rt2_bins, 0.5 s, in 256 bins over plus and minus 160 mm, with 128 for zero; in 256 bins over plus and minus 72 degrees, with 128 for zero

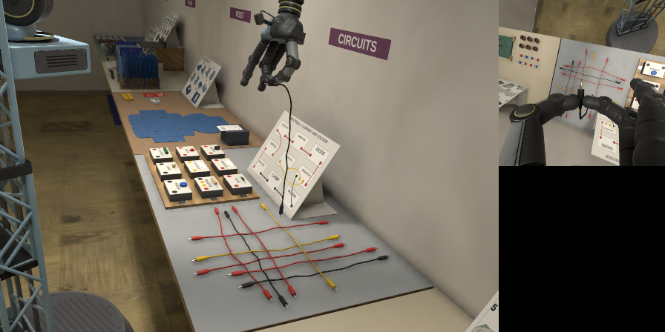R 449 -551 493, -35 -11 -93, 27 94 -21, 4, tips 0 -16 159, 30 94 177, 0 11 161, -30 94 176. Base. Camera -431 -1201 712, 72 58 -39, 65 -75 8

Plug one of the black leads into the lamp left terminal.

0 84 167 122 128 128 128 255 128 128 128 128 128 128 128 128 128 128 128 128 128 128 128
